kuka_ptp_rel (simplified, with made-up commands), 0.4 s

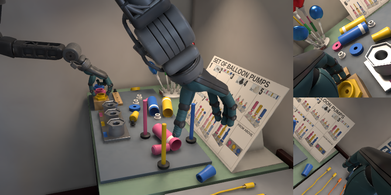R joints -50 125 -3 94 -139 -8 -108, 514 -487 1026, 0 1 -100, 97 25 0, 96, tips 15 -12 123, 21 106 124, 4 106 125, -13 107 122. L joints -26 12 -9 112 -3 -48 16, 372 223 845, 0 0 -100, -100 2 0, 49, tips 15 -15 124, 24 -79 125, 6 -79 125, -10 -40 66. Torso joints 530. Base. Camera 282 -913 1285, 25 89 -38, 96 -27 -1

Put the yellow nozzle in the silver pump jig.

R: PTP_REL {A1 -0.09, A2 -0.03, A3 0.08, A4 -0.05, A5 0.00, A6 0.01, A7 -0.02}
L: PTP_REL {A1 0.22, A2 0.46, A3 -0.36, A4 -0.47, A5 -0.10, A6 0.32, A7 0.65}
L: GRIP(43.1)
L: SET_thumb({thumb_x -0.1, thumb_y -5.3, thumb_z 0.0})
L: SET_index({index_x 0.0, index_y 4.2, index_z 0.5})
L: SET_middle({middle_x 0.0, middle_y 4.6, middle_z 0.0})
